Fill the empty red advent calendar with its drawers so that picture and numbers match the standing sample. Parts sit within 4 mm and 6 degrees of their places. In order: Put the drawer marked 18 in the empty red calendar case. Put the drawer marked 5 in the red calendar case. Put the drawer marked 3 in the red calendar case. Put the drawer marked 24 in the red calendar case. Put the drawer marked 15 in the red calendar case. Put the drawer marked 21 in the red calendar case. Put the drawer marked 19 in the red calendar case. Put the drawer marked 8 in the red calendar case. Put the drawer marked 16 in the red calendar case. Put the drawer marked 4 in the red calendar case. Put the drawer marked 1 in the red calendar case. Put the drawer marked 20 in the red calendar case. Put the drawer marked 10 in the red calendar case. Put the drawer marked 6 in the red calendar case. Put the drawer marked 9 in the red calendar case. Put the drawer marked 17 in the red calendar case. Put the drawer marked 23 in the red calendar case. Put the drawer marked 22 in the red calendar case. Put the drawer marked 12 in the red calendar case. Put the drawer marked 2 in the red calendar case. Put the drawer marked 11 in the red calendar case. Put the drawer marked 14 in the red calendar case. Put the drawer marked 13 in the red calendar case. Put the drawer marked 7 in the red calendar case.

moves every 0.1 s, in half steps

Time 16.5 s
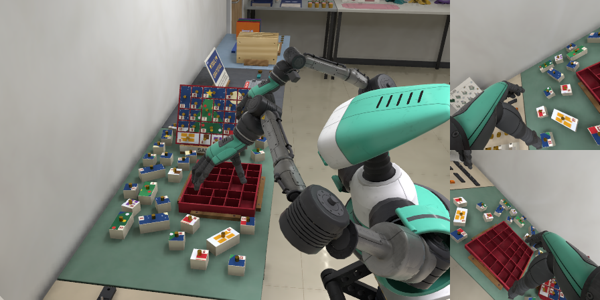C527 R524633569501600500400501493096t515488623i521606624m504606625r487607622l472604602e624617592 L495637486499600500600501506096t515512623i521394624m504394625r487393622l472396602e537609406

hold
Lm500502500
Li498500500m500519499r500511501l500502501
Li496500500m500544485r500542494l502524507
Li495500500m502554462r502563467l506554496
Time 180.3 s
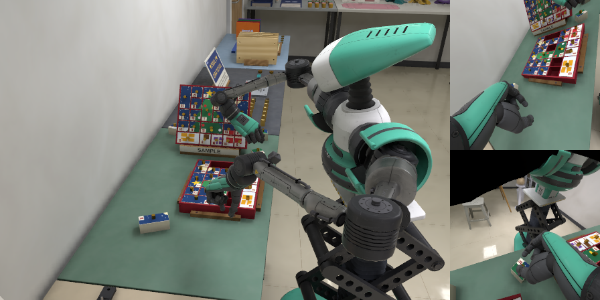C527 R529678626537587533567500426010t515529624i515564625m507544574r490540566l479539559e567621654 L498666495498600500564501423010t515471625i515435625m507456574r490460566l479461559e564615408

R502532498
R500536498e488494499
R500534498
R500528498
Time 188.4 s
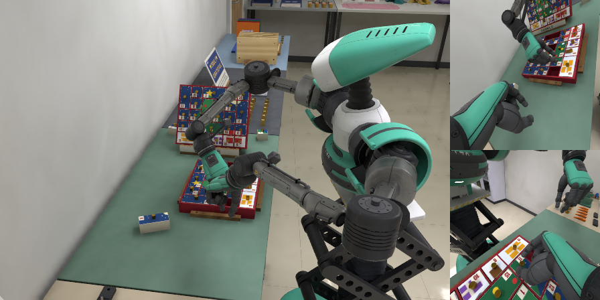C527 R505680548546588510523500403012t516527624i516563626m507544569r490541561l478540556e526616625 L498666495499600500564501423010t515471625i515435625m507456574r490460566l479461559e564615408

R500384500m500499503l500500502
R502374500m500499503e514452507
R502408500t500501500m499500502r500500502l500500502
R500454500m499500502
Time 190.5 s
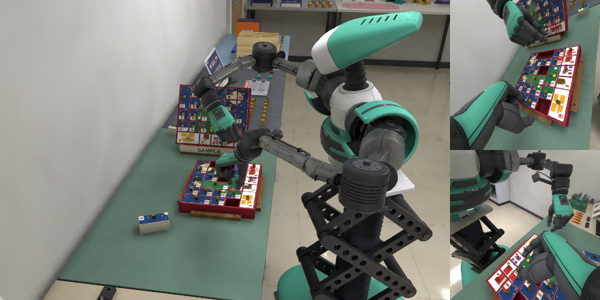C527 R511658585546588511523500403010t515529624i515564626m506544574r491541566l479539559e534607661 L504666532498600500564501423010t515471625i515435625m507456574r490460566l479461559e570614442

B488453501
B489458501
B491465501
B494473500
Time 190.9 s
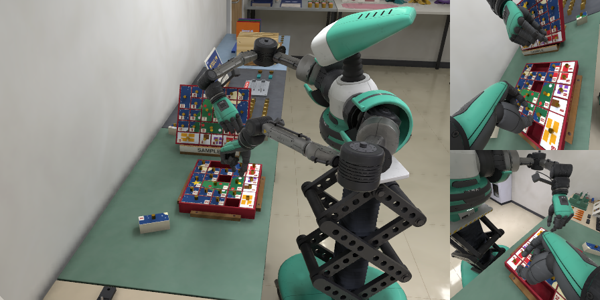C527 R513658602546588511524499403010t515529624i515564626m506544574r491541566l479539559e537607680 L507666549498600499565501424010t515471625i515435625m507456574r490460566l479461559e573614461

B496483500
B498493500
hold
hold
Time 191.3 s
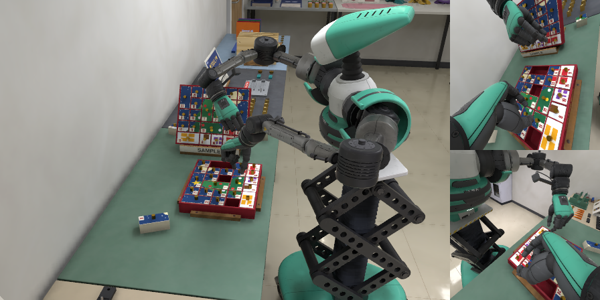C527 R514658605546588511524500403010t515529624i515564626m506544574r491541566l479539559e537607685 L507666552498600500565501424010t515471625i515435625m507456574r490460566l479461559e574614466

hold
hold
hold
hold
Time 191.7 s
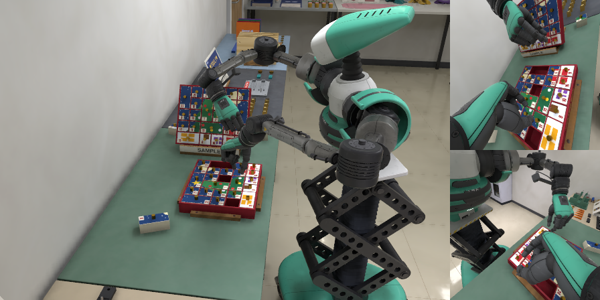C527 R514658605546588511524500403010t515529624i515564626m506544574r491541566l479539559e537607685 L507666552498600500565501424010t515471625i515435625m507456574r490460566l479461559e574614465

hold
L488500493500492500500
L475502487500482500500
L451506474500466500500
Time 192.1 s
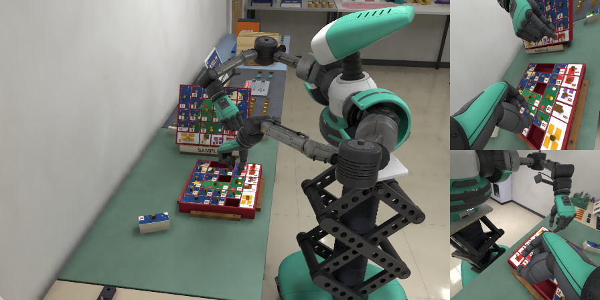C527 R514658605546588511524500403010t515529624i515564626m506544574r491541566l479539559e537607685 L505666550499600500569501428010t515471625i515435625m507456574r490460566l479461559e574614466

L430508463500450500500
L416508456500440500500
L408508452500436500500e465494520
L404508450500434502500e459490526
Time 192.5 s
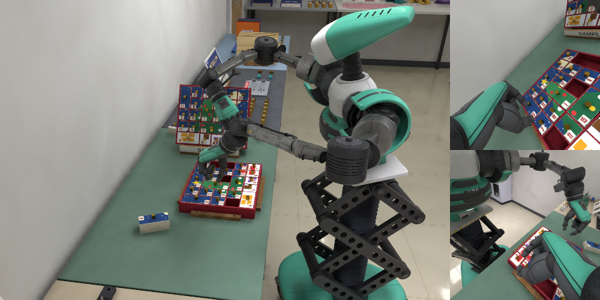C527 R514658605546588511524500403010t515529624i515564626m506544574r491541566l479539559e537607685 L488668541500600500593500462010t515471625i515435625m507456574r490460566l479461559e568614469

L404508450500432502500e452492534
L404508450498432502500
L404508450498432502500
L406512450500432502500
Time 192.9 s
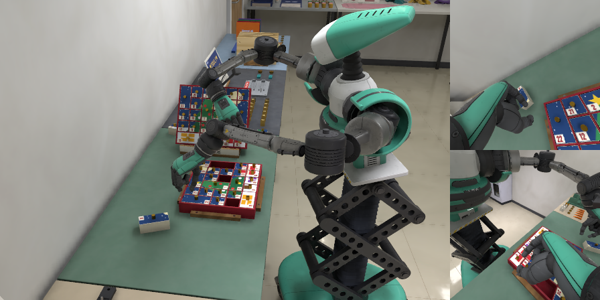C527 R514658605546588511524500403010t515529624i515564626m506544574r491541566l479539559e537607685 L464671529500600500598500518010t515471625i515435625m507456574r490460566l479461559e557613477

L406512452500434502500e437504565
L410516454498436500500e441504573
L420516458498442500500e444512578
L443516469498458502500e459514562
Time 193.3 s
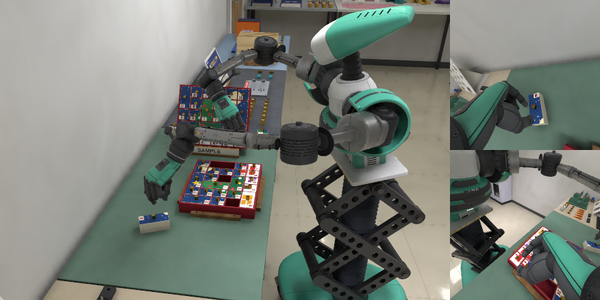C527 R514658605546588511524500403010t515529624i515564626m506544574r491541566l479539559e537607685 L448674520500600501584499555010t515471625i515435625m507456574r490460566l479461559e544615492

L465510482498474502500
L484506491500488502500
L496500498500496502500
hold
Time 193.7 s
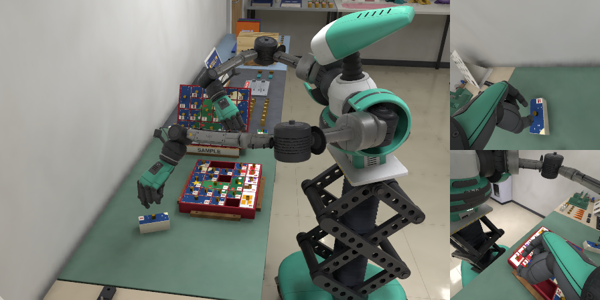C527 R514658605546588511524500403010t515529624i515564626m506544574r491541566l479539559e537607685 L443676518499600501576500565010t515471625i515435625m507456574r490460566l479461559e541617498

L500498500
hold
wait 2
L500510498
L500520496
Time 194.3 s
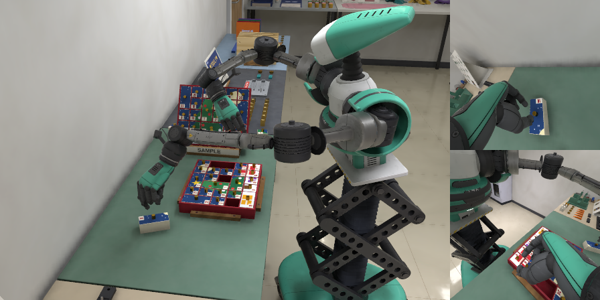C527 R514658605546588511524500403010t515529624i515564626m506544574r491541566l479539559e537607685 L443677517499600500576500565010t515471625i515435625m507456574r490460566l479461559e541617498

L498532496
L498538496
L500536498
L502528500
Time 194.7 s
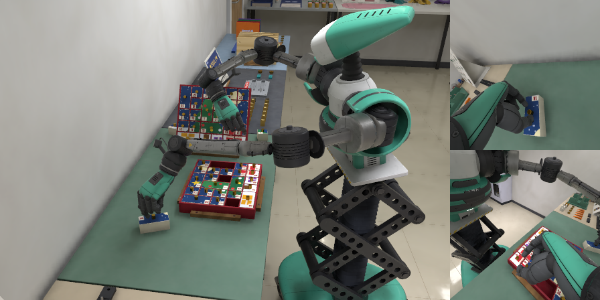C527 R514658605546588511524500403010t515529624i515564626m506544574r491541566l479539559e537607685 L443685517499600500576500565010t515471625i515435625m507456574r490460566l479461559e540621499

L502516500
hold
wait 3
Lt500494500i501505500
hold
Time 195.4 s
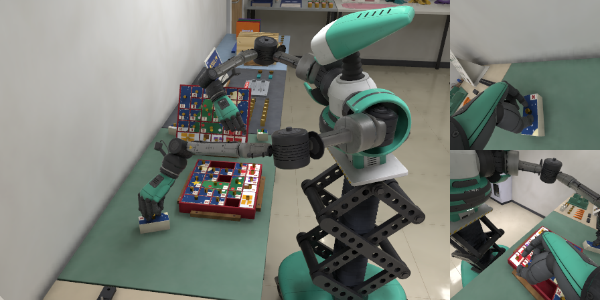C527 R514658605546588511524500403010t515529624i515564626m506544574r491541566l479539559e537607685 L443686517499600500576500565008t515469625i515436625m507456574r490460566l479461559e540622499

Lt500494500i501505500
Lt500494500i500505500
Lt500498500i500503500
Lt500495498i500504498m500500499r500500499
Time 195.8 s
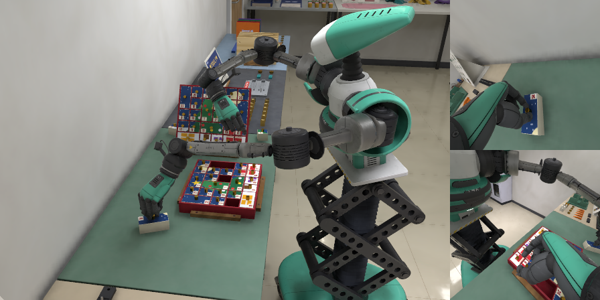C527 R514658605546588511524500403010t515529624i515564626m506544574r491541566l479539559e537607685 L443686517499600500576500565001t515464625i516440626m507456574r490460566l479461559e540622499

R496490506500502502500 L500492500i501505498m500500497r500500497l500500498
R487474515500504504500 L500478500t500492498i501507498
R472460535498506510500 L500460500m500500497r500500497l500500497
R455452556497512518500 L502442502m500500497r500499498e500470498
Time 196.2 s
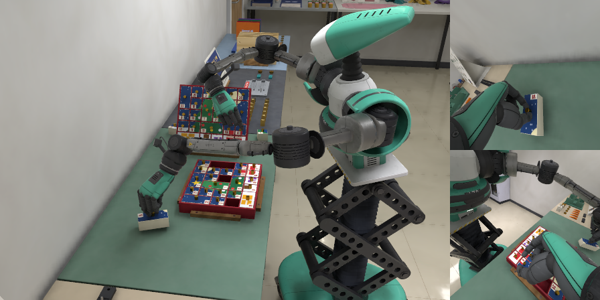C527 R510653608543590509521500402010t515529624i515564626m506544574r491541566l479539559e539606687 L443682517499600500576500565000t515464625i516441626m507456571r490460563l479460557e540620498

R441448575497516522500 L504434506498506500500
R428444591497518526500e537486532 L507436512498514498500m500500498r500499498l500499498
R422446599499520528500e535484528 L513454523500526498500
R419444601501522528500 L523474533500544498500
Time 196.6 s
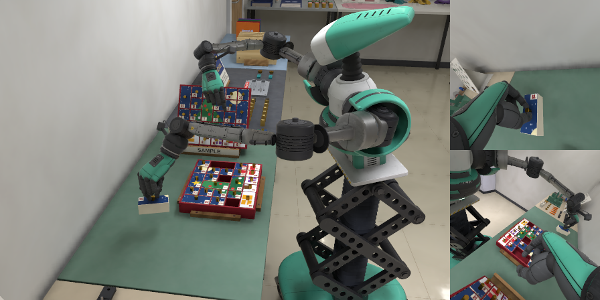C527 R494642627526596502507500400010t515529624i515564626m506544574r491541566l479539559e547603694 L445669520500600500583500556000t515464625i516441626m507456568r490459560l478460555e542614495

R421442601501522526500 L530486545498558498500
R423444603503520526500 L536496552498566498500
R421446603503520526500e502484496 L536500556498570498500e523500467
R419450605505522524500e495480488 L536500556498572498500e521500473
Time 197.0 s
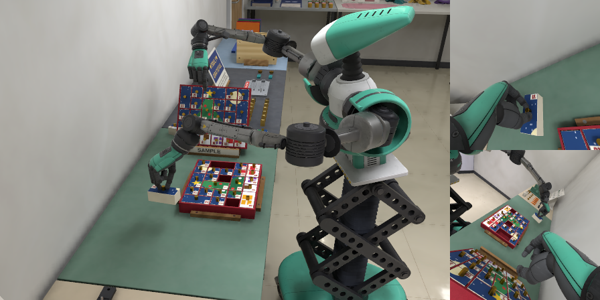C527 R476630648507600499491500400010t515529624i515564626m506544574r491541566l479539559e549601695 L452668530500600497599500512000t515464625i516441626m507456568r490459560l478459554e548613487

R417458606505522524500e487484481 L536500556498572500500e515506479
R417470606507522526500e479488477 L536500556498570500500e511508484
R419496606509522528500e479498479 L538502556498570500500e506512490
R419524603511522529500e481508485 L536498556498572500500e500514496
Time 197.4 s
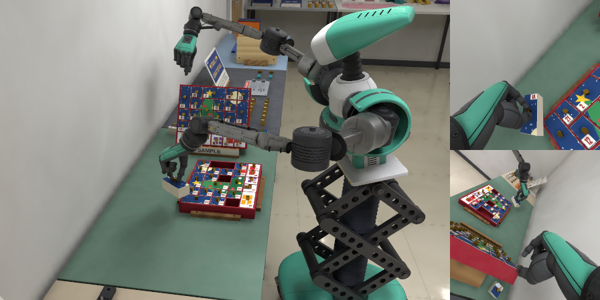C527 R458624672489599503474500403010t515529624i515564626m506544574r491541566l479539559e545599691 L459668542498600494592500460000t515464625i516441626m507456568r490459560l478459554e550615484

R428546591511520527500 L536500556498572500500e498516502
R443556572509514524500 L536500556500572500500e492518508
R456560552509512520500 L538500556500570500500e487520513
R464564542509510516500 L538502556498570500500e483522521
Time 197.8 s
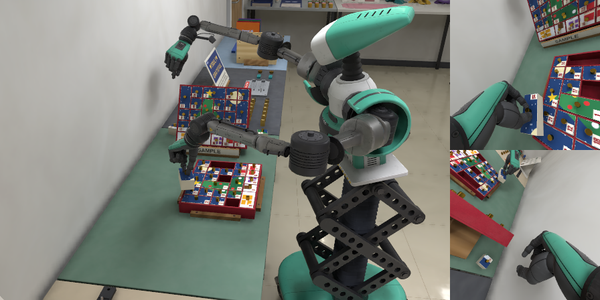C527 R444635688473596511463501407010t515529624i515564626m506544574r491541566l479539559e543604690 L467668554494600494558499419000t515464625i516441626m507456568r490459560l478459554e549618485

R468564535507508514500 L536498556498572502500e481518527
R473568531505508512500 L538500556500572502500e477518533
R477572523504508508500 L538500554500572502500e474518537
R481574517502508504500 L536500554500572502500e472514545
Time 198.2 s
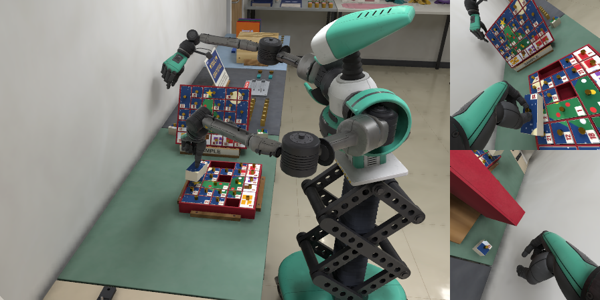C527 R438649695466593517457501410010t515529624i515564626m506544574r491541566l479539559e542610691 L475668566490599497508498400000t515464625i516441626m507456568r490459560l478459554e544622492

R488574505498506496500 L536500554500570502500
R499570488494504490500 L536498554500570502500
R509568472491504482500 L538502554500570502500
R516560463487502477500 L538500554500572504500t502493498
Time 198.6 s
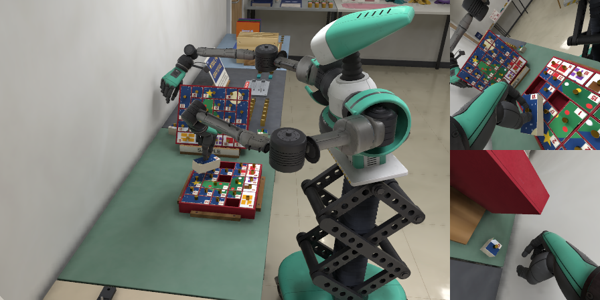C527 R437664694472595516454501411010t515529624i515564626m506544574r491541566l479539559e539616689 L481668577488599502463498407000t515464625i516441626m507456568r490459560l478459554e538625504

R516550459489500479500 L536498554502572502500e477496571
R514542463493500486500 L536500556502570502500e479492577
R509534472494500492500 L534502554502568502500e484496579
R507522486 L532502549502564502500e489498578
